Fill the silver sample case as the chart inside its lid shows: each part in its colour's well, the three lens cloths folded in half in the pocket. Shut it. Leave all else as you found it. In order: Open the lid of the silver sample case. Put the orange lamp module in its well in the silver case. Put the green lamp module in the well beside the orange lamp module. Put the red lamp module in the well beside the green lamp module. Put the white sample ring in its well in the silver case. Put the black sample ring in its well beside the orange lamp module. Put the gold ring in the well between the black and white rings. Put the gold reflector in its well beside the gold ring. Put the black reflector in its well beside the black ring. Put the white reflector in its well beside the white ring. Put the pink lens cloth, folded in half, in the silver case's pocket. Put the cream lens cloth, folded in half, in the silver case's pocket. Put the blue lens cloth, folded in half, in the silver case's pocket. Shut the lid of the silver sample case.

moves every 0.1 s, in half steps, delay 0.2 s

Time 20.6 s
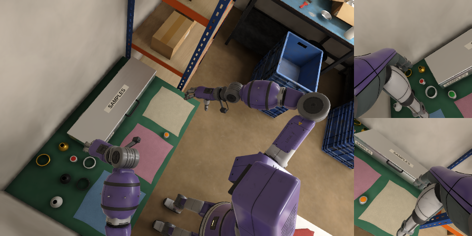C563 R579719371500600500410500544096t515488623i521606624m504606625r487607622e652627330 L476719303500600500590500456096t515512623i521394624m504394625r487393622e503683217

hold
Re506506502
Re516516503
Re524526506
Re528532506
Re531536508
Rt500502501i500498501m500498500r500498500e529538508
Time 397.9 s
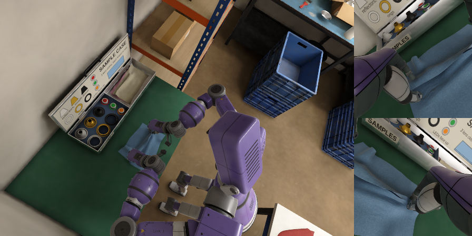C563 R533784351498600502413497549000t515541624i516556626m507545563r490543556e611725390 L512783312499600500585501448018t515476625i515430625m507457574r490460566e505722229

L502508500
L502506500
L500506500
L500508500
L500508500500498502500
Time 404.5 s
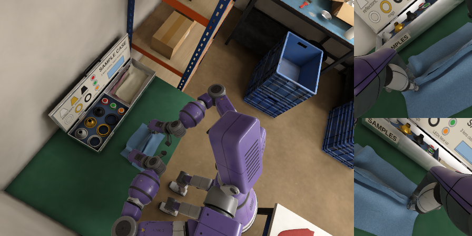C563 R533784351498600502413497549000t515541624i516556626m507545563r490543556e611725390 L512786312496600502585504448000t514458626i516444627m507456563r490458556e506724230

Lm500499499
R500498500 L502504496
R500494500500500502500 L502500496
R500490502 L502494498
R500488502502502504500 L500488498
R498486502502502504500 L498484500500500502500
R498486502502502504500 L498482500
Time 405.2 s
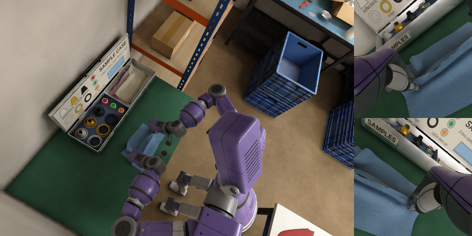C563 R533782351496600502413496549000t515541624i516556626m507545563r490543556e611724390 L513785312497600502585504448000t514458626i516444627m507455563r490457556e505723229

R498486504 L498480502502500502500
R498486504502502502500 L498480502502500504500
R498484504502502504500 L498480502
R498484504 L498480502500500504500
R500488504 L500482502502500504500
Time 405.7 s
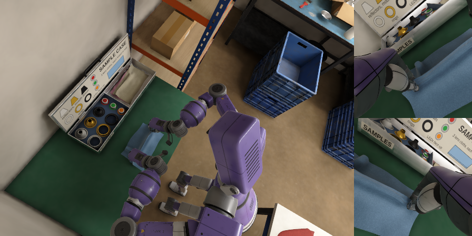C563 R533778352494600504414493551000t515541624i516556626m507545563r490543556e611724390 L512780312494600503585506448000t514458626i516444627m507455563r490457556e505722229

R500488504502500502500 L500484502
R498490502 L498490500
R498494502 L498492500500500502500
hold
hold
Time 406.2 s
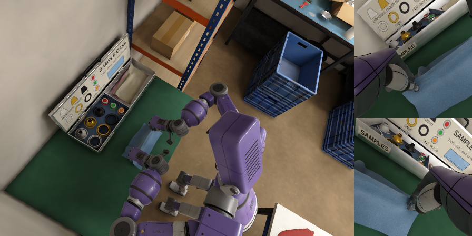C563 R532775353492600505414490551000t515541624i516556626m507545563r490543556e612723391 L512776313492600504585509448000t514458626i516444627m507455563r490457556e504720230

hold
R500494504500502502500 L500494504
R500486506502502504500 L501486508502498502500
R503478512502500506500 L501478512504498506500
R503472516502500506500 L501470516504500506500
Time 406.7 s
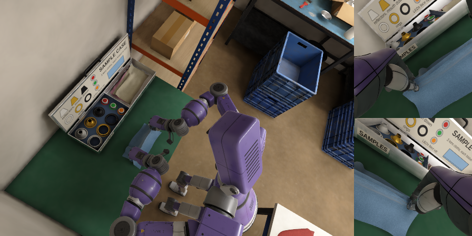C563 R532773353490599506415489551000t515541624i516556626m507545563r490543556e612722391 L512774313491599505585510449000t514458626i516444627m507455563r490457556e504719230

R503466522504500506500 L501464522504500506500
R502466524504500506500 L502464526504500506500
R504470530502500506500 L504468530505500508500
R506474532502500506500 L504470532
R506478536502500506500 L506476536502500504500
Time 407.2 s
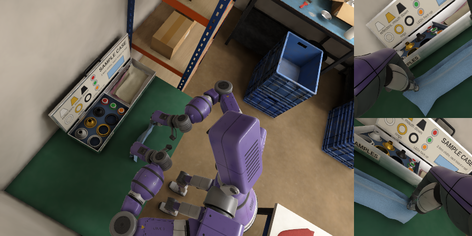C563 R533766358485599509416483551000t515541624i516556626m507545563r490543556e617718392 L512766319486599509585516449000t514458626i516444627m507455563r490457556e504717235

R507480538502500504500 L507478538502500504500
R507484540502500504500 L509482540502500504500
R507484540502500504500 L509484542502500504500e505482544
R509486538502500504500 L509484542502500504500e503470546
R509484538 L507482542502500504500e505474544
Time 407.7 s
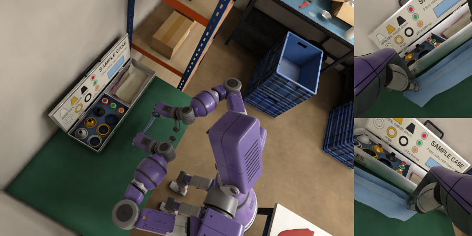C563 R534760369481598511416478550000t515541624i516556626m507545563r490543556e628712394 L514760330482598511584521450000t514458626i516444627m507455563r490457556e504714247

R508486536502500502500 L507484538502500504500e508488536
R506486536502500504500 L506484534e510492531
R506490528 L506488526502500502500
R503494516 L503494518502500502500
R501496508 L501496510
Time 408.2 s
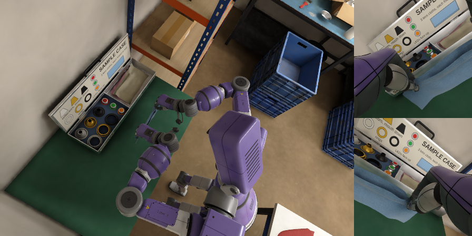C563 R536756379479597512417475550000t515541624i516556626m507545563r490543556e635707394 L516756340479597512583524450000t514458626i516444627m507455563r490457556e506709257

hold
hold
hold
hold
Re502512498
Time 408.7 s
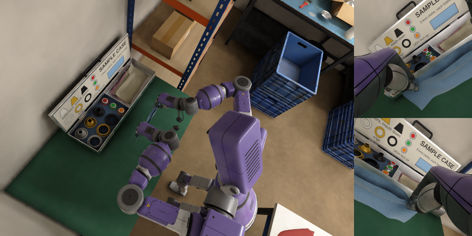C563 R536756380478597512417475550000t515541624i516556626m507545563r490543556e636706394 L516755341479597513583525451000t514458626i516444627m507455563r490457556e507709258

Re504522496
Re506526496
Re504528494
Re504530494
Re503534492
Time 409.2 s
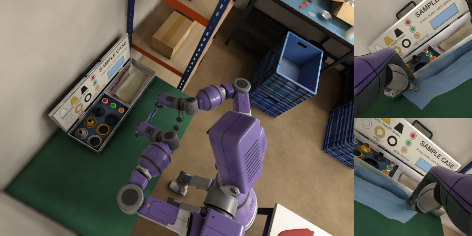C563 R536756380479597512417475550000t515541624i516556626m507545563r490543556e637712393 L516755341479597513583525451000t514458626i516444627m507455563r490457556e507709258

Re505540490
Re503544486
Re503550482
Re501558478
Re498566472
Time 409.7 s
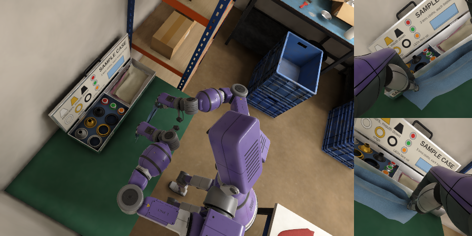C563 R536756380478597512417475550000t515541624i516556626m507545563r490543556e638722389 L516755341479597513583525451000t514458626i516444627m507455563r490457556e507709258

Re494572466
Re489576461
Re485580453
Re478580445
Re474578440
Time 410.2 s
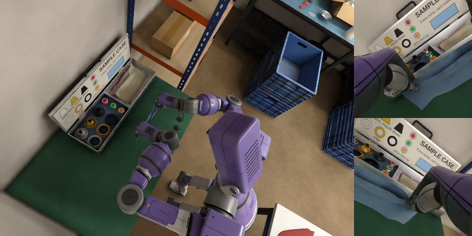C563 R536756380478597512417475550000t515541624i516556626m507545563r490543556e636742380 L516755341479597513583525451000t514458626i516444627m507455563r490457556e507709258

Re468574434
R498500500502502500500e461570428
Re462556436
R500500500
hold
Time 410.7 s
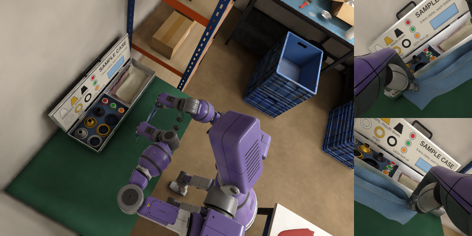C563 R536756380478597512417475550000t515541624i516556626m507545563r490543556e629757366 L516755341479597513583525451000t514458626i516444627m507455563r490457556e507709258

hold
hold
hold
R502500506 L504500506
R507502514 L509502515
R514502525 L514502527
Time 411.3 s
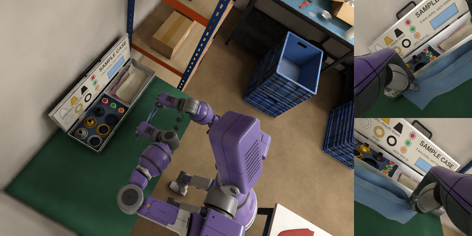C563 R537756380479597513417475550000t515541624i516556626m507545563r490543556e627761362 L516755341479597513583525451000t514458626i516444627m507455563r490457556e507709258

R518502535 L516502533
R521504539e520494505 L521504539
R521504541500500498500e520494505 L523504541e521492543
R523504543502500498500e523490509 L523504543
R521502543e523490509 L521502543500500500500
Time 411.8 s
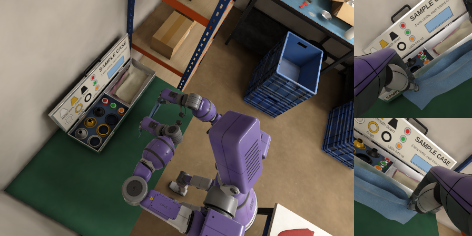C563 R541757389479597513417476550000t515541624i516556626m507545563r490543556e632759363 L521756350479597513583525451000t514458626i516444627m507455563r490457556e511709268

R521504539e520492507 L521504541
R518500537500500498500e516490507 L518502537500500498500
R514502527500500498500 L514502529
R509502519 L509502519
L505502510
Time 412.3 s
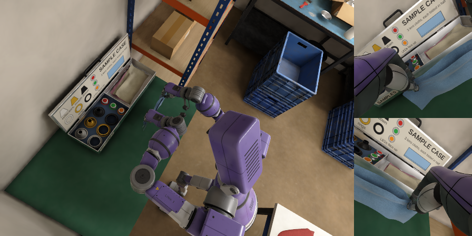C563 R546757399480597513417476550000t515541624i516556626m507545563r490543556e637756365 L526757360480597512584524451000t514458626i516444627m507455563r490457556e517709277

R502498502502500500500 L502500502
hold
R500500500
hold
hold
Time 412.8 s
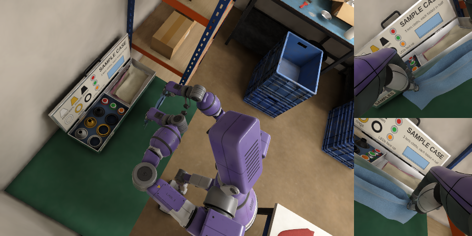C563 R547757400480597514417476550000t515541624i516556626m507545563r490543556e638756365 L526757361480597512584524450000t514458626i516444627m507455563r490457556e518709278

B502498500
B509492500
B518485500
B527477500
L496504506498500500500 B532472500
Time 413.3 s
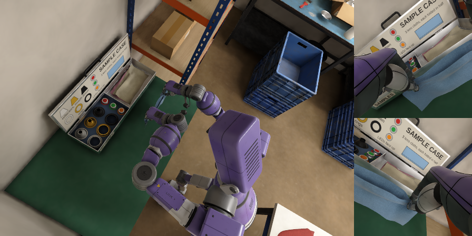C563 R546757402480597514417476550000t515541624i516556626m507545563r490543556e637756367 L526757364480597513584524451000t514458626i516444627m507455563r490457556e517709280

B536469500
B536469500
B532472500
B527476500
B519483500
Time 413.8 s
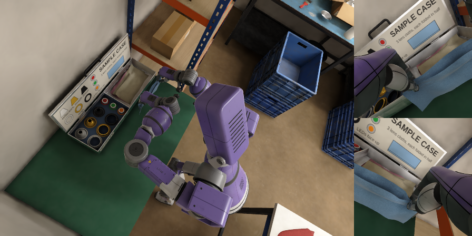C563 R536758427480597514417476550000t515541624i516556626m507545563r490543556e627756392 L515757388480597512584524450000t514458626i516444627m507455563r490457556e507709305

B510491500
hold
hold
hold
hold
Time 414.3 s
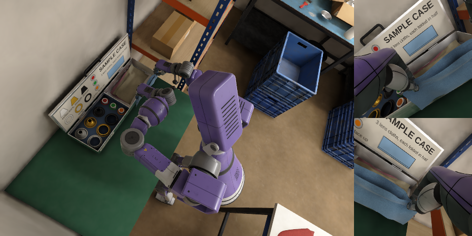C563 R533757433480597514417476550000t515541624i516556626m507545563r490543556e624756398 L513757394480597512584524450000t514458626i516444627m507455563r490457556e504709311

hold
hold
hold
hold
hold
hold
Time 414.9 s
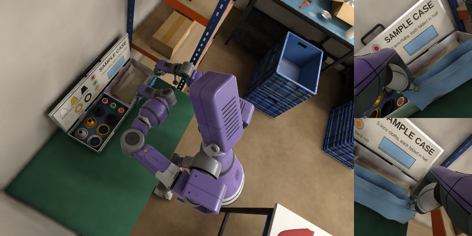C563 R533757433480597514417476550000t515541624i516556626m507545563r490543556e624756398 L513757394480597512584524450000t514458626i516444627m507455563r490457556e504709311

hold
hold
R496502502 L498502502
R492506505 L494506504
R488510507 L488510505
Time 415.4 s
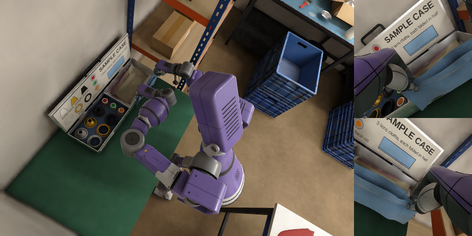C563 R533758433480597514417476550000t515541624i516556626m507545563r490543556e624756398 L512757394480597512584524450000t514458626i516444627m507455563r490457556e504709311

R484512507500500498500 L482514507
R482514507 L480516507500500498500
R481516509498500498500 L481516509
R481516511 L479516509
R481514511500500498500 L479514509
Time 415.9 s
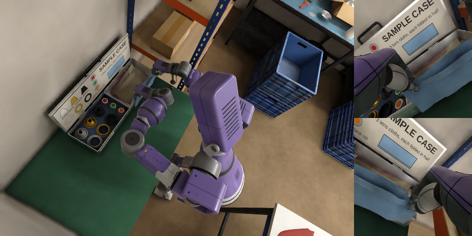C563 R530760435481597514416477550000t515541624i516556626m507545563r490543556e621756399 L509760396480597512584523450000t514458626i516444627m507455563r490457556e504710311

R479514511500500498500 L479514509500500498500
R477512512 L479514511
R477512510500500498500 L479512511
R479512509 L479512511500502500500
R479512511498500498500 L477512512
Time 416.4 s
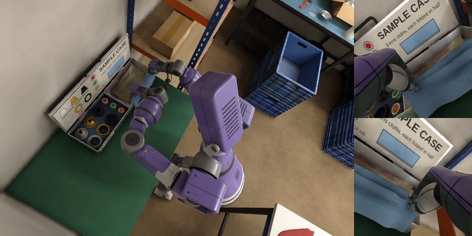C563 R524764438483598513416479550000t515541624i516556626m507545563r490543556e615756401 L503764399482598511584522450000t514458626i516444627m507455563r490457556e505712311

R477512512498500498500 L477512512500500498500
R477512512 L479510511
R479512511500500498500 L479512511
R479512511500500496500 L479514509500500500500
R479514509498500496500 L479514509
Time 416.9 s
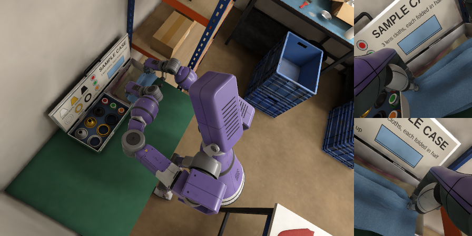C563 R517768441485598511416482550000t515541624i516556626m507545563r490543556e609756402 L497768402483598511584521450000t514458626i516444627m507455563r490457556e506713312

R479516509498500496500 L479516509498500498500
R481516509498500496500 L481516509
R483518509498500496500 L483518509
R483518509498500496500 L483518509
R483518509 L483518509500500500500
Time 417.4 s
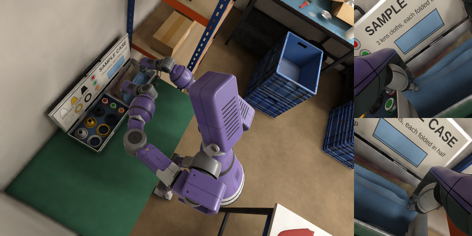C563 R512772444489599509415486551000t515541624i516556626m507545563r490543556e603755403 L491772405484598510584519450000t514458626i516444627m507455563r490457556e508715314

R485516509500500496500 L484516507
R488514505 L488514505500500498500
R492508503500502498500 L492508505
R496504502 L496504502
hold
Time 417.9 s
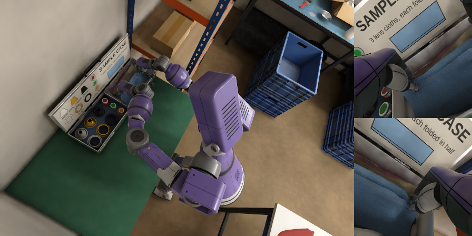C563 R509776445493599508414489551000t515541624i516556626m507545563r490543556e599754403 L488776406484598509584518450000t514458626i516444627m507455563r490457556e510716315

L500500500
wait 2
R498500500 L498500502
R496502502498500500500 L496502502
R494504502498500498500 L494504502
R492504505 L492506503
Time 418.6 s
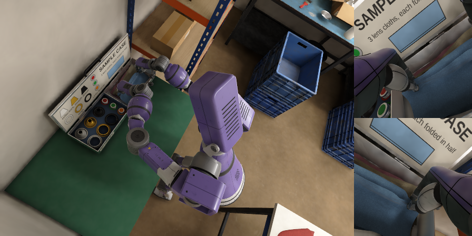C563 R508777446493599508415490551000t515541624i516556626m507545563r490543556e597754403 L487777407485598509584518450000t514458626i516444627m507455563r490457556e510717316

R492506505498498498500 L490506505
R492506505 L492506505
R492506503500500498500 L492506505498500498500
R492506503 L492506505
R492506505498500498500 L490506505
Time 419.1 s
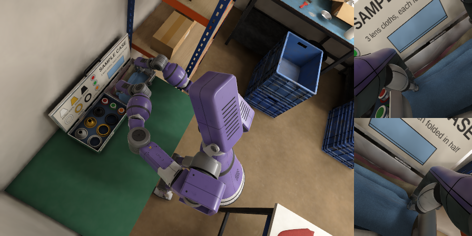C563 R506778447494600506414492551000t515541624i516556626m507545563r490543556e595753403 L485778408485598509584518449000t514458626i516444627m507455563r490457556e512717317

R492506505498500498500 L490508505
R490506505 L492508505
R490506505500500498500 L492506503
R492504503 L492504505
R494504502 L492504505
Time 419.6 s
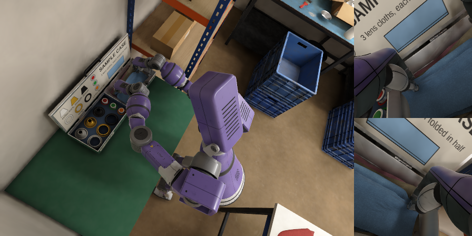C563 R504780448496600505414494551000t515541624i516556626m507545563r490543556e592752403 L483780409486599508585517449000t514458626i516444627m507455563r490457556e514718319

R496502502498500500500
L498502500
L498500500500500498500
hold
L500500500500500500500
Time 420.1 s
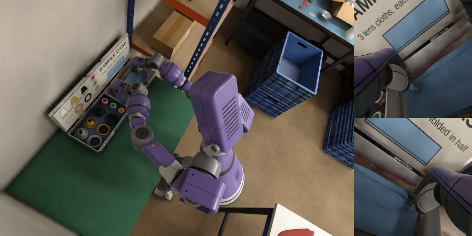C563 R503780448497600504414495551000t515541624i516556626m507545563r490543556e590751403 L481781410486599508585517449000t514458626i516444627m507455563r490457556e515718320

Lt504466485
Rt503522490i504477489m500499502r500499502 Lt504474489i505527488m500501502r500500501
R502502500t501504497i501493496m500497504r500498506 L502500500t502494496i502509495m500502507r500501505
Rt500489500i499508499m500499509r500499507 Lt501512499i499493499m500502507r500502508
R502500500t500485500i498511499m500500506r500500507 L502500498t501516499i499489499m500501509r500501507
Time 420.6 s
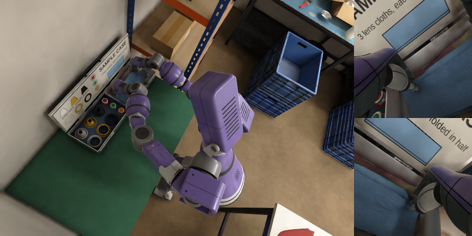C563 R503780448497600504414495551000t515541624i517556626m507545564r490542557e591751403 L481781410486599508585516449000t514458626i516443627m507455564r490457557e515718320

R502498500t500484500i499513500m500500503r500499505 Lt500517499i498488499r500501505
R502500498t500492500i499507500m499500502 L502500500t500509500i499493500m500500502r500501503
R502500498t500498500i500502500r500499502 L502500500t500502500i500499500m499499501
Rm500500502
Rm500500502
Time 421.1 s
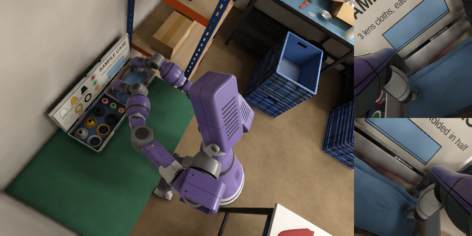C563 R503780448497600504414495551015t515526624i515568625m507543571r490541565e591752403 L482781410486599508585516449015t515474624i515432625m507457574r490459565e515718319

Rm500500502 Lm500500501
hold
R500496502 L500496500
R498492502 L498492500
R498488502 L496486500
R496484500 L496482500498500498500
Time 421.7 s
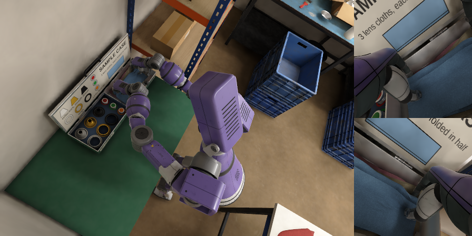C563 R503780448497600504414495551014t515526624i515568625m506543574r490540566e591752403 L482780410486599508585516449014t515474624i515433625m506456574r490460566e514718319

R498480502 L496478500498500496500
R500478502 L498478502
R502476500500500498500 L500476500498500498500
R504476498 L504476498498500496500
R506478498 L508478493498500494500
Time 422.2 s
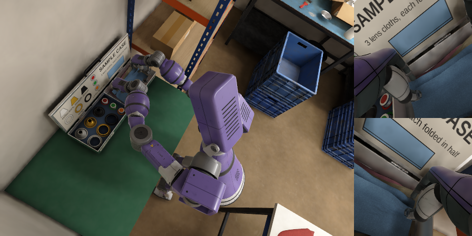C563 R503774449497600504414496551014t515526624i515568625m506543574r490540566e590750405 L481774410488599507585514449014t515474624i515433625m506456574r490460566e513715319

R510480495498500498500 L510478493498500494500
R512482495 L510480493496500496500
R514480495498500496500 L512480493496500496500
R514482495 L512480493498500494500
R512480493 L510480493498500494500
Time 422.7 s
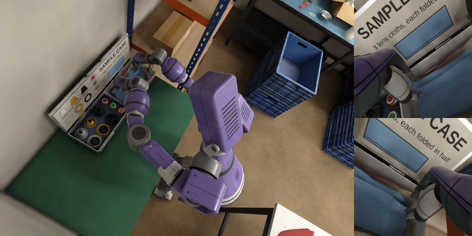C563 R506769447499600503414498551014t515526624i515568625m506543574r490540566e591748407 L484769408492600504585509449014t515474624i515433625m506456574r490460566e510711318

R510482493498500498500 L512482493496500494500
R510482495 L512484493
R510486497498500498500 L508486495498500496500
R506492498 L504490496
R502494500500500498500 L502494498
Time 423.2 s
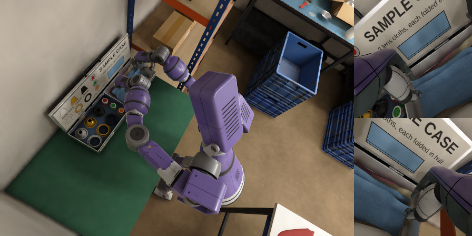C563 R508764446500600502414499551014t515526624i515568625m506543574r490540566e592747408 L487764406496600502586504449014t515474624i515433625m506456574r490460566e509709317

hold
R500500500
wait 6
Ri500500501
Rt500494502i500508502m500501506r500499503
Rt499480502i501520502m499509529r500497519
Rt500469500i502527500m497537547r498519546
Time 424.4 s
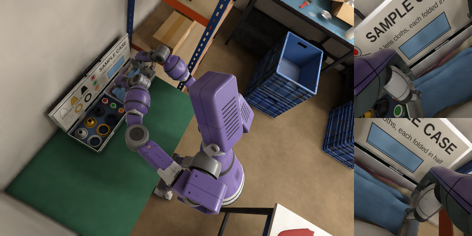C563 R509763446501600502414500551015t515526624i515569626m506543574r490540566e592747408 L487763406497600502586503449014t515474624i515433625m506456574r490460566e508708316

Rt500469498i505528498m498560542r497553551
Rt501479497i504517498m499554522r498566533
Ri503510498m500527503r499549509
Rt500497499m500510499r500519499
Rr500507499
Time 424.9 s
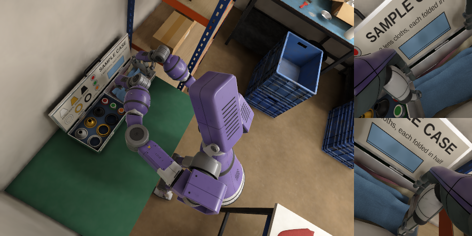C563 R509764446501600502414500551096t515489623i520604625m504601626r487594623e592747408 L487763406497600502586503449014t515474624i515433625m506456574r490460566e508708316

R500496498t500504501i500495501m500496500r500496500 L500498498t500504500i500495500
R497488492502500504500t500510501i500489501m500488500r500490500 L501496490t500510500i500490500e491506491
R497476486503500508500t500514501i500486501m500488500r500489500 L503490480t500515500i500485500
R499464480505498512500t500514500i501488500m500488500r500489500 L504484466t500517500i500483500
R496454474507498516500t500512500i500489500m500488500r500489500 L503478458500498502500t500518500i500482500
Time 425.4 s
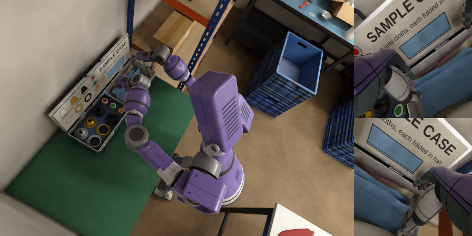C563 R509762445499600503414498551087t515495624i521597626m504597625r487597622e592747408 L487763404497600502586503449023t515480624i515426626m506456574r490460566e506709314

R494450470507498518500t500513500i500489500m500488500r500489500 L503476454502498502500t500515500i500486500
R488448467507496518500t500514500i500488500m500488500r500489500 L505476452502498502500
R484452465507498518500t500512500i500489500m500488500r500488500 L503476450
R479452461507498516500t500510500i500488500m500488500r500488500 L503474448500498502500
R475456462507498516500t500509500i500489500m500488500r500487500 L503476450
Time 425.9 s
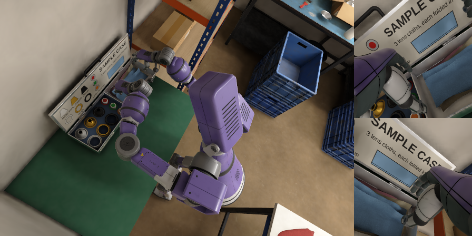C563 R507750438486599508414484549052t515514624i521580626m504581625r487582622e594749407 L488757394495600503586506450056t515501625i515405626m506456574r490460566e499706305

R471460462507498514500t500508500i500494500m500495500r500494500 L505478450500498500500
R469460462507500514500t500503500i500496500m500496500r500495499 L505478448500498502500
R467460460509500513500t500503500 L503480448
R467462460507498514500t500504499i500495499m500497499r500498500 L501482448
R469462460507498514500t500501500i500499500m500499500 L501484448500498500500
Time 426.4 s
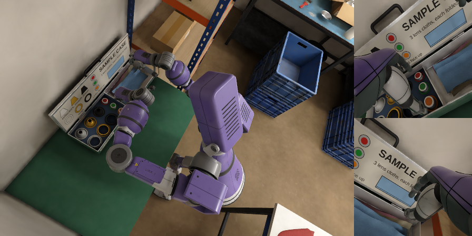C563 R498737427471594516418467546025t515527624i521566626m504567625r487567622e587750404 L489750379493600504587508451057t515503625i515404626m506456574r490460566e492702290

R469462462507500514500 L501486448500498502500
R467462460507500514500t500499500 L500486446500498502500
R467462462507498514500 L500486446500498502500
R465462462507498514500 L500488446
R461466462507500514500 L500488446500498502500
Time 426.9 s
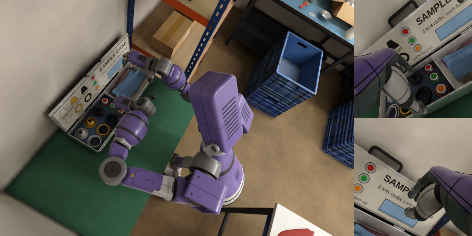C563 R489727417459589522422454543022t515528624i521565626m504565625r487566622e578749400 L489746364491599505588510453057t515503625i515404626m506456574r490460566e488700277

R456470467507500512500 L500486446
R450476471507500510500 L500486446
R444482478505500510500 L500486446500498502500
R441488484505498510500 L500486446
R439492488505498508500 L500486446500498502500
